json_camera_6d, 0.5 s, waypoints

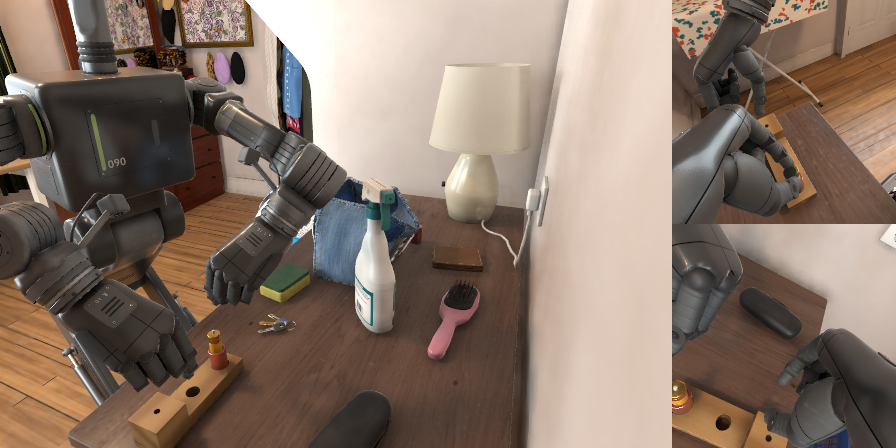R -201 174 495, 13 79 60, 91 14 -38, 15, tips 15 26 124, 15 68 126, 6 43 74, -10 40 66, -21 39 60. L -167 105 597, -36 73 58, 52 -35 77, 4, tips 15 -33 124, 16 -57 126, 6 -45 62, -10 -42 56, -22 -41 51. Base. Camera 472, -2 -91 -40
{"right": {"position": [-0.201, 0.174, 0.495], "rotation": [0.389, -0.600, 0.699, 0.912, 0.144, -0.384], "gripper": 0.015, "thumb": [0.015, 0.026, 0.124], "index": [0.015, 0.068, 0.126], "middle": [0.006, 0.043, 0.074], "ring": [-0.010, 0.040, 0.066], "little": [-0.021, 0.039, 0.060]}, "left": {"position": [-0.167, 0.105, 0.597], "rotation": [-0.770, -0.584, 0.255, 0.524, -0.354, 0.774], "gripper": 0.004, "thumb": [0.015, -0.033, 0.124], "index": [0.016, -0.057, 0.126], "middle": [0.006, -0.045, 0.062], "ring": [-0.010, -0.042, 0.056], "little": [-0.022, -0.041, 0.051]}, "base": [0.000, 0.000, 0.000]}

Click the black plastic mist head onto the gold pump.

{"right": {"position": [-0.201, 0.174, 0.495], "rotation": [0.386, -0.603, 0.699, 0.913, 0.143, -0.381], "gripper": 0.016, "thumb": [0.015, 0.025, 0.124], "index": [0.015, 0.068, 0.125], "middle": [0.006, 0.044, 0.073], "ring": [-0.010, 0.040, 0.066], "little": [-0.021, 0.039, 0.060]}, "left": {"position": [-0.180, 0.142, 0.591], "rotation": [-0.770, -0.582, 0.260, 0.524, -0.347, 0.777], "gripper": 0.000, "thumb": [0.016, -0.046, 0.120], "index": [0.018, -0.045, 0.121], "middle": [0.006, -0.045, 0.062], "ring": [-0.010, -0.041, 0.058], "little": [-0.021, -0.041, 0.051]}, "base": [0.000, 0.000, 0.000]}
